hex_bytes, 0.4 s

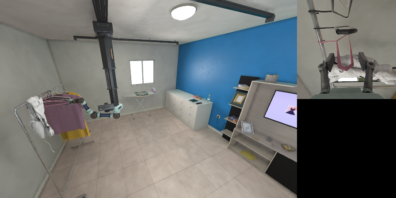R -1265 542 1337, -94 0 -35, 0 100 0, 67. Base. Camera 1938, -1 36 93, 100 2 0

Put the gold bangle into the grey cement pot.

80780076A8008008004CC800800800
